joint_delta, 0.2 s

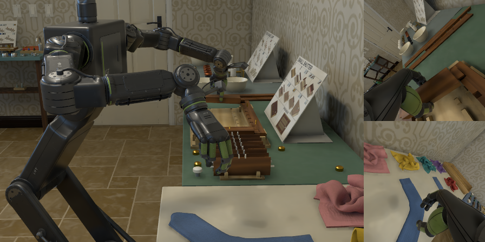R joints 75 64 -75 100 -133 83 -103, 537 -398 156, 0 0 -100, 77 -64 0, 32, tips 15 24 124, 24 70 125, 6 70 125, -10 40 67, -21 39 59. L joints 50 80 -65 90 52 -95 116, 363 599 65, -7 -3 -100, 24 -97 1, 44, tips 16 -17 124, 24 -76 125, 7 -76 126, -10 -43 56, -22 -41 51. Torso joints 435. Base. Camera 737 -1396 588, -26 92 -30, 96 27 -2

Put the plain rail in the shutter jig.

R500500500500500500500501t500500500i500500500m500500500r500500500l499500500 L502491501488496500495486t502468491i498517496m499516495r500500500l500500500 B500500500
